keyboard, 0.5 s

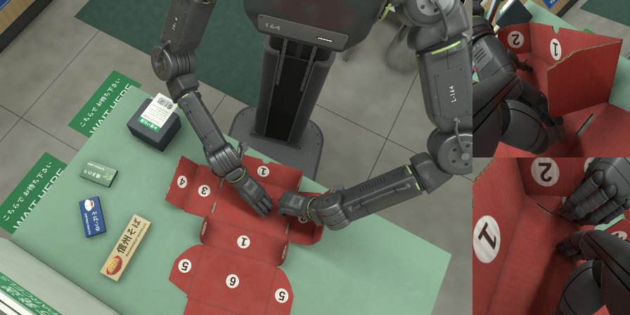R 62 1074 304, -2 100 -1, 81 1 -59, 81, tips 12 -17 99, 17 98 98, 4 99 96, -11 101 96, -24 97 79. L 166 1047 267, 1 100 0, 87 -1 -50, 0, tips 14 -33 103, 18 -46 105, 7 -46 105, -11 -41 102, -23 -43 91. Base. Camera 1080, 1 93 37, 100 -1 0

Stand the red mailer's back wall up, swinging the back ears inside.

L> d3 r66 s16 i2 q1 j3 z25 thumb -1 13 1 index 0 -11 0 middle -2 -12 0 ring 0 -15 0 little -1 -15 1
